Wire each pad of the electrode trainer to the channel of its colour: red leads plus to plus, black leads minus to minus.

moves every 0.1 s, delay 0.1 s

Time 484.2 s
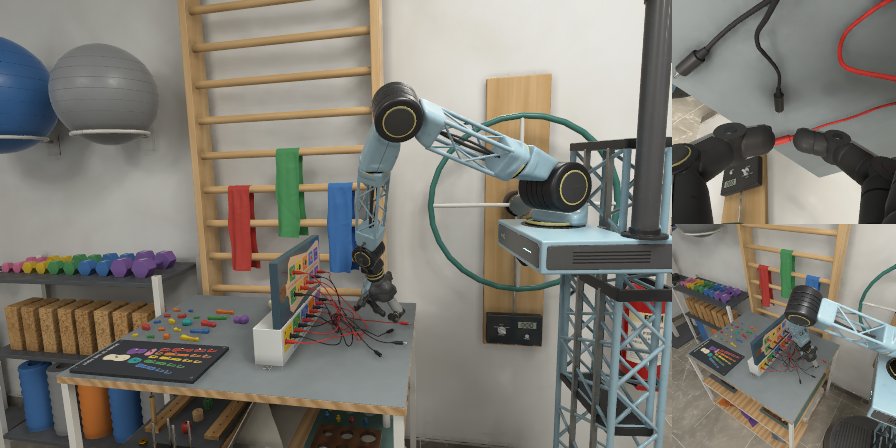C509 R542640592523591535432490573015t500480658i530622659m500518660r470624657e540478509

hold
R501505500502499498500
R500510500505498495500
R499517499507498493500
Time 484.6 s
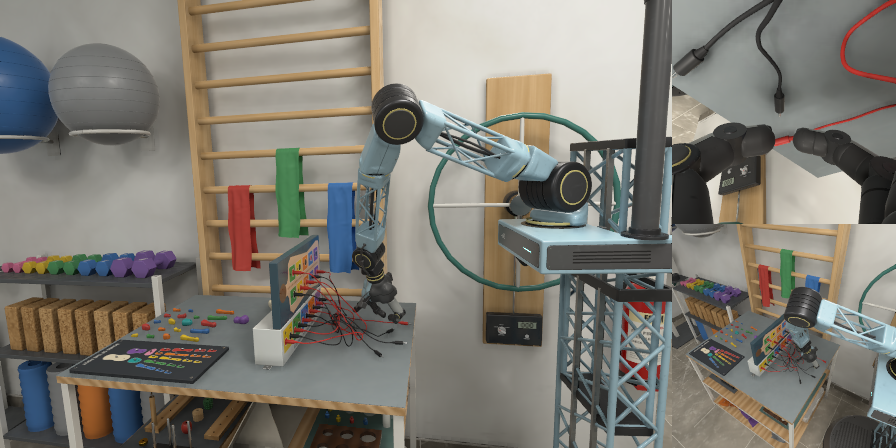C509 R542642592525589538431490571015t500480658i530622659m500518660r470624657e539483505

R499521500507498494500
R501523501504498496500
R501521502
R501517501
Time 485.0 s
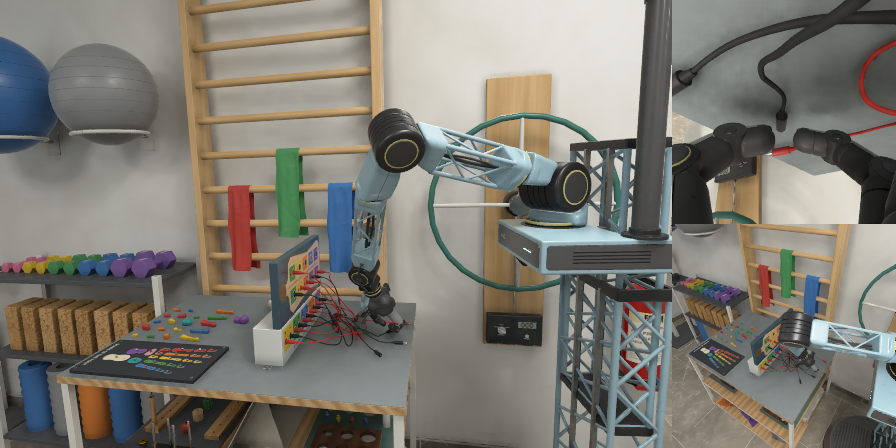C509 R542649592530585544428490569015t500480658i530622659m500518660r470624657e537496496

R501513501
R501507500i500505496
Ri500505495
Rt500499501
